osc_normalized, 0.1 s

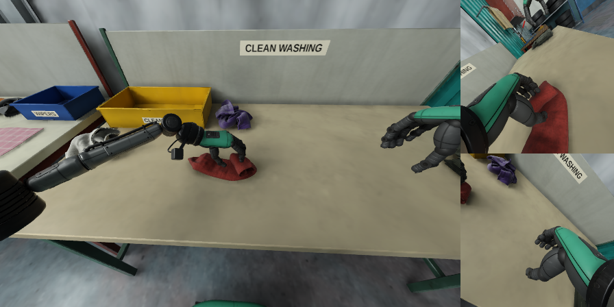R 440 -359 1001, 0 1 -100, 100 10 0, 59, tips 15 10 124, 21 84 126, 4 84 126, -12 85 122, -28 87 109. L 539 19 862, 5 -36 -93, -15 92 -36, 46, tips 15 -16 124, 21 -77 125, 4 -78 125, -12 -78 122, -28 -80 109. Base. Head 3 32. Camera 177 4 1235, 73 4 -68, 5 -100 -1

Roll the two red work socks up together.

[0.000, 0.000, 0.000, 0.000, 0.000, 0.000, -0.24, 0.000, 0.000, 0.000, 0.000, 0.000, 0.000, 0.000, 0.000, 0.000, 0.000, 0.000, 0.000, 0.000, 0.000, 0.000, -0.003, 0.008, -0.002, 0.049, 0.009, 0.000, 0.04, 0.000, 0.000, 0.000, 0.000, 0.000, 0.000, 0.000, 0.000, 0.000, 0.000, 0.000, 0.000, 0.000, 0.000, 0.000, 0.000, 0.000, 0.000, 0.000, 0.000]
